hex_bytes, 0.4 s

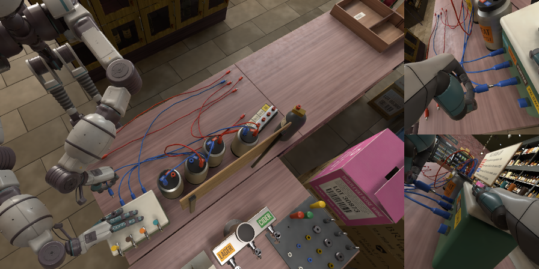R -309 1074 35, 42 88 20, 82 -47 33, 32, tips 65 130 91, 38 177 119, 6 189 126. L -380 1057 200, -9 97 -21, -68 -21 -70, 0, tips 24 -47 133, 28 -64 135, 9 -55 79. Base. Camera 1184, 4 91 40, 100 -4 0

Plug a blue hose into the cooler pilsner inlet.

800800800800800800D9E80080080080080080080080080083D8F4A337FC7FB836FFF800800800800800800800800800800800800
